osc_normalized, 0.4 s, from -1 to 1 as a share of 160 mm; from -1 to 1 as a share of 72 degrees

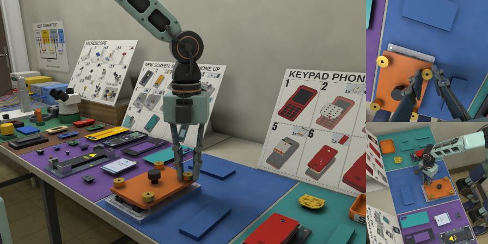R 501 -22 61, 0 0 -100, 53 -85 0, 23. Base. Camera 11 -464 366, 71 65 -27, 67 -74 -3

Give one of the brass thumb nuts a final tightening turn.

[0.000, 0.000, 0.000, 0.000, 0.000, -0.003, 0.43, 0.000, 0.000, 0.000]
